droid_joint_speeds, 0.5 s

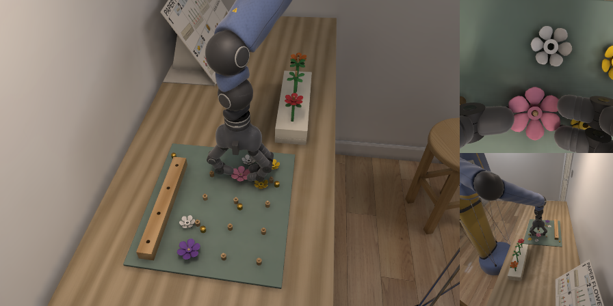R joints 82 22 -116 93 -61 -9 -32, 713 -66 28, -1 0 -100, -98 -22 1, 37, tips 0 -31 158, 15 28 160, -15 28 160. Torso joints 901. Base. Camera 427 575 817, 31 -63 -71, -92 -38 -6

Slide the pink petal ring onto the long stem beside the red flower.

[0.04, 0.02, 0.03, 0.05, -0.04, 0.02, 0.03, 0.86, 0.000, 0.000, 0.000, 0.000, 0.000, 0.000, 0.000, 0.000, 0.000, 0.000, 0.000, 0.000, 0.000]
